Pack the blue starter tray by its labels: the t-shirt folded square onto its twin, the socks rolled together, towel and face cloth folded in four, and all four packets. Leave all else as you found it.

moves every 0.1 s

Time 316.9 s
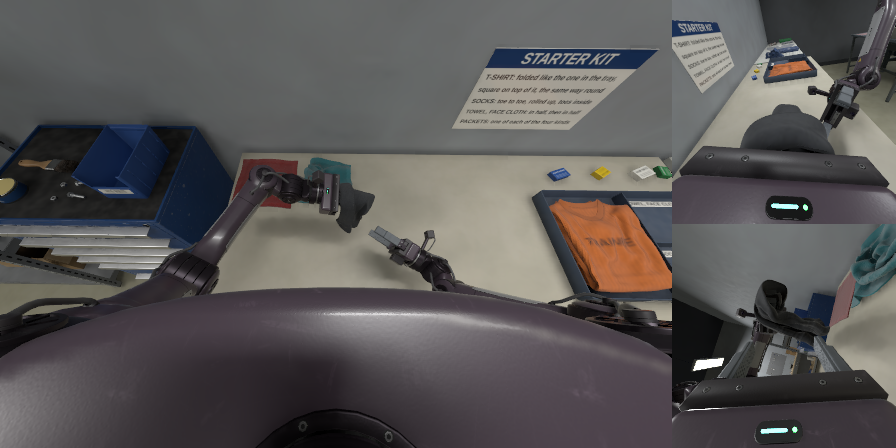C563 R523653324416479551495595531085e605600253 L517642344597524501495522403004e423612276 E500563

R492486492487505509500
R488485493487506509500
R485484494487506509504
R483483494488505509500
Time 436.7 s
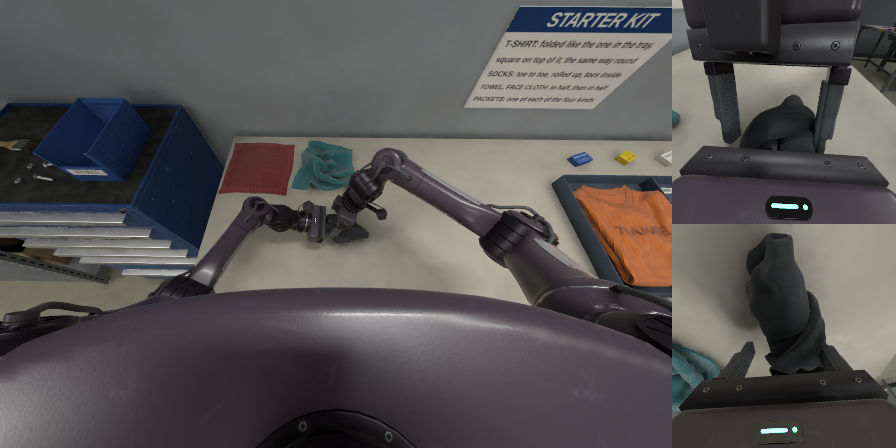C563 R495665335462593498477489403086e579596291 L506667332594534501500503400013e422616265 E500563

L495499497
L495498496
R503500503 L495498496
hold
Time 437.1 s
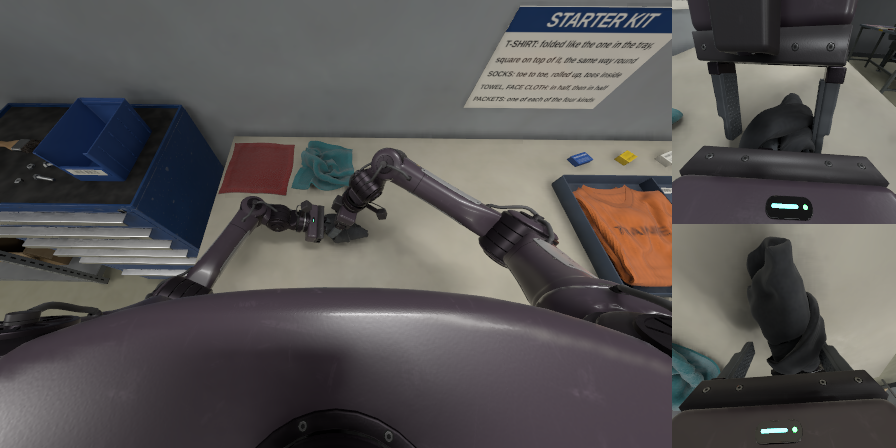C563 R495665335462593498477489403086e579596291 L505667332594534501500503400012e421616264 E500563

L496499496
L496499496
L496499496
hold
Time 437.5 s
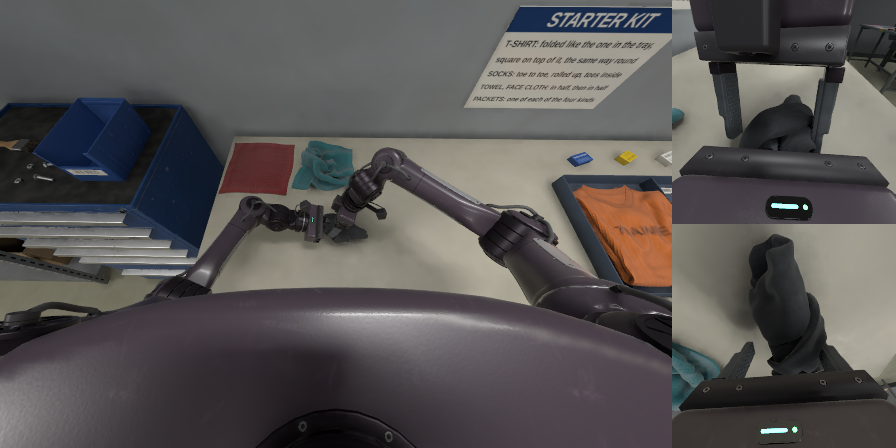C563 R494665335462593498477489403086e579596292 L504666332594534501500503400012e420616264 E500563

L497499496
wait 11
R505501501
R505501498
R504501495
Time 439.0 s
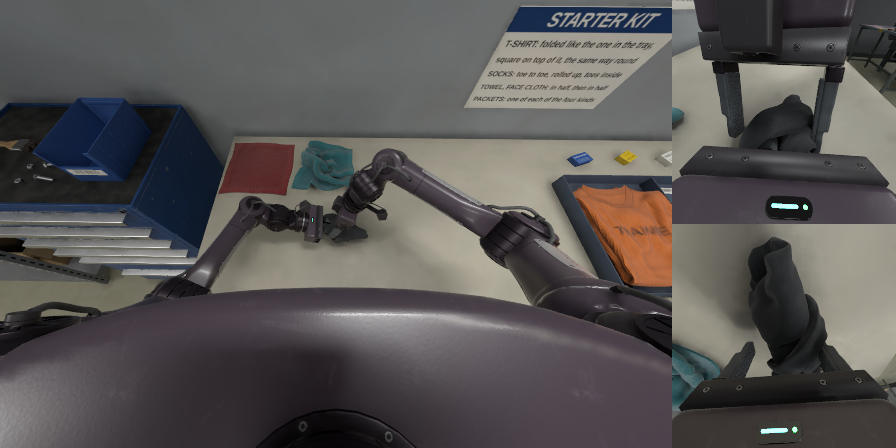C563 R495665335462593499477489403086e580596291 L504666332594534501500503400013e420616264 E500563

R503500492
R502500492
R501500493
hold
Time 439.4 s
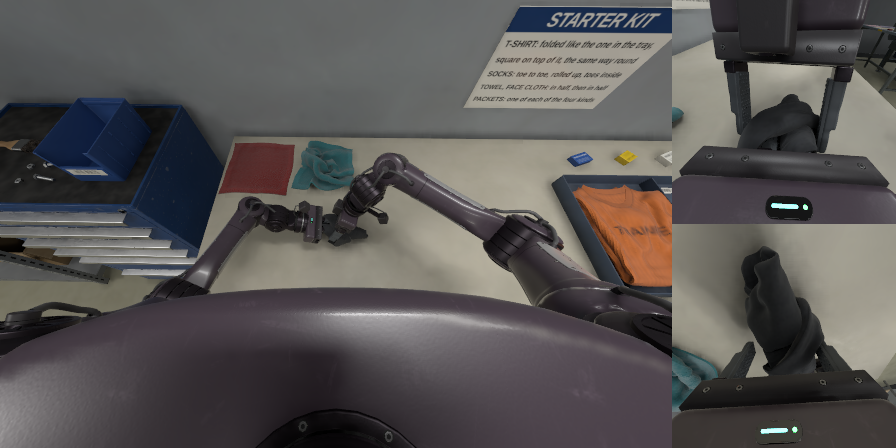C563 R495666332463593499476490403085e581597290 L503666331594534501500503400014e420616264 E500563

hold
hold
hold
R502495498500500500506 L500500499
R503491498500500500516 L500501499
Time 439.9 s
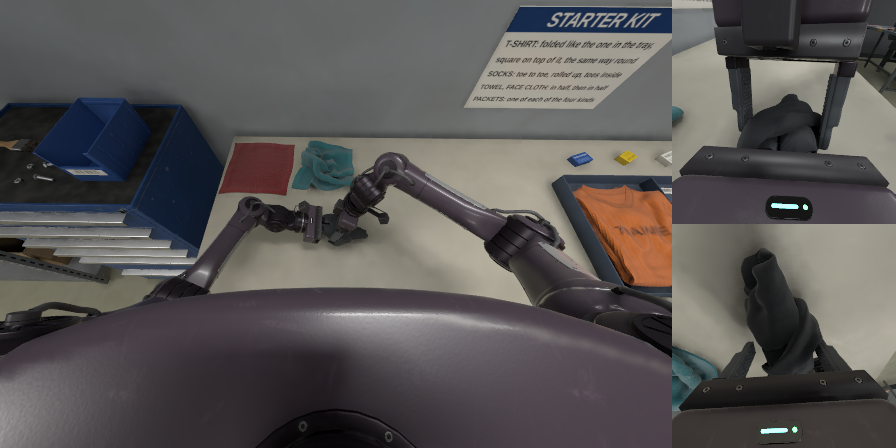C563 R496665332463593499476490403085e582597290 L503667331594534501500503400014e420616264 E500563

R504488499500501500500e504493504 L500501499
R505488499499503500520e506491505 L501501499
R507491496497508500500e507495501 L501502499
R508494492495513500524e508497498 L500502498
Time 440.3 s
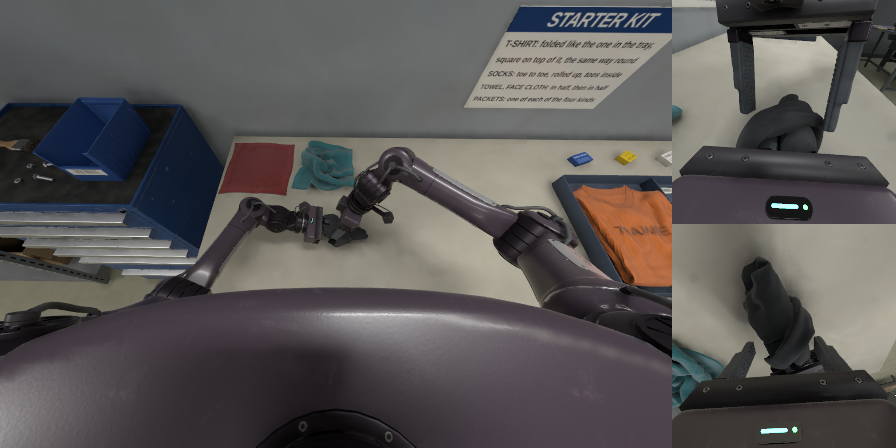C563 R498660331463593500470488405085e585594290 L504668331594534501500503400014e420616264 E500563

R507496489494515500500e508497497 L500501498
R506497489494515500517e507497497 L500501499
R502501493494514500500e502500498 L500502499
R499506498494514500500e497503500 L500503499
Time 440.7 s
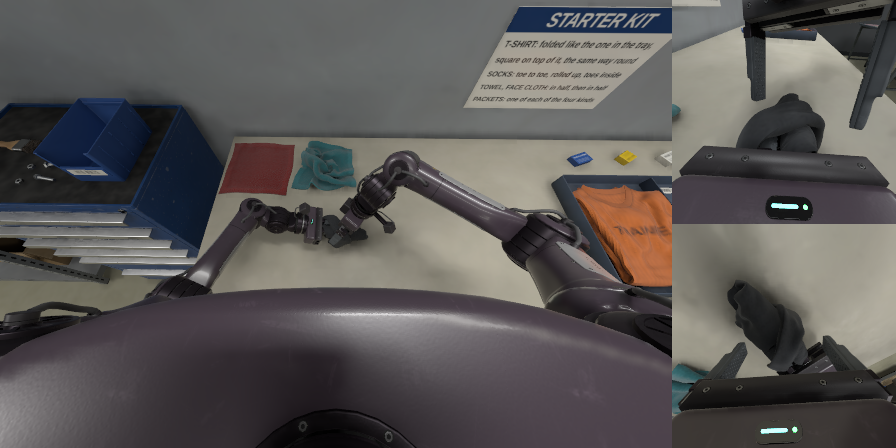C563 R500660328463593500450480416110e588594289 L503669331594534501500503400014e420616265 E500563

R495512501494513500500 L500504499
R493517503495512500500 L500504500
R492517503497508500500 L500502499
R493514502499504500500 L500500499
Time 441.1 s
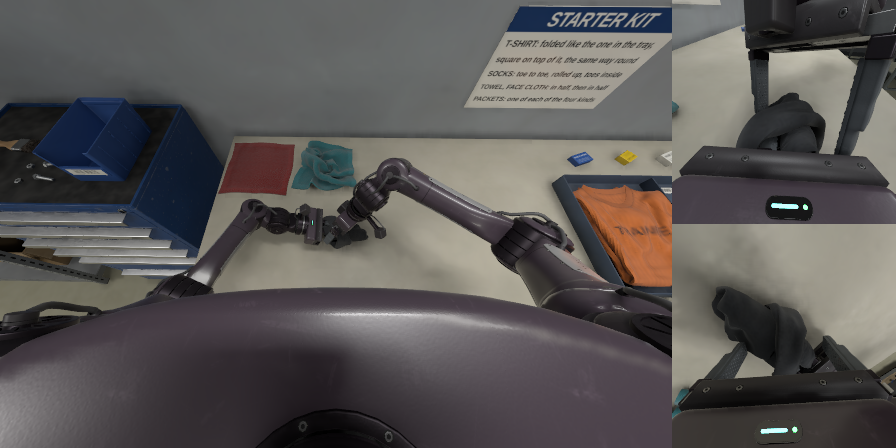C563 R497667329463593499436473428110e584596288 L504670331594534501500503400014e421616265 E500563

R494510502
R497508501
R498504500
hold
